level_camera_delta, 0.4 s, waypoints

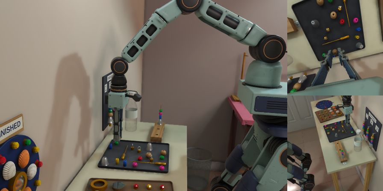R -90 423 1048, -1 100 -1, -15 -1 -99, 22. Base. Camera 499, 1 24 97, 100 -4 0

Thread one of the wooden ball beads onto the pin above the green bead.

R552470582500500499478 B500500500
